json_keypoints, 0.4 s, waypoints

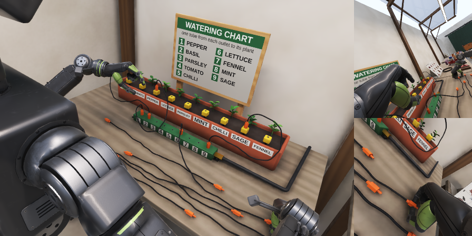R 459 -503 -5, 0 0 -100, 98 19 0, 3, tips 18 33 106, 18 57 107, 6 43 72, -10 40 64, -21 39 58. L 488 93 254, 20 -74 -64, -41 53 -74, 23, tips 15 -20 124, 15 -73 125, 6 -44 74, -10 -40 66, -21 -39 60. Base. Camera -97 -470 664, 70 45 -56, 58 -81 8
{"right": {"points": [458.7, -502.4, 115.3, 447.7, -504.7, -4.7, 470.2, -500.5, -4.7], "thumb": [17.8, 32.6, 105.8], "index": [18.5, 57.5, 107.0], "middle": [6.3, 43.4, 71.8], "ring": [-9.6, 40.1, 64.0], "little": [-21.1, 39.2, 57.6]}, "left": {"points": [464.1, 181.6, 331.1, 479.1, 104.1, 238.2, 496.7, 81.3, 270.0], "thumb": [14.5, -20.4, 124.2], "index": [14.9, -73.0, 125.1], "middle": [6.3, -43.6, 74.2], "ring": [-9.8, -40.2, 66.3], "little": [-20.9, -38.9, 59.5]}, "base": [0.0, 0.0, 0.000]}

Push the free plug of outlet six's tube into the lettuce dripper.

{"right": {"points": [459.3, -502.1, 117.0, 449.5, -504.2, -3.0, 469.3, -500.4, -3.0], "thumb": [18.0, 38.4, 103.2], "index": [19.5, 49.5, 104.1], "middle": [6.3, 43.5, 67.2], "ring": [-9.6, 40.1, 59.8], "little": [-20.2, 39.7, 54.7]}, "left": {"points": [464.2, 181.5, 331.1, 479.3, 103.9, 238.4, 496.6, 81.3, 269.8], "thumb": [15.0, -20.4, 124.1], "index": [14.7, -72.8, 125.1], "middle": [5.5, -43.7, 74.2], "ring": [-10.7, -40.3, 65.8], "little": [-20.6, -38.9, 59.5]}, "base": [0.1, 0.0, 0.000]}
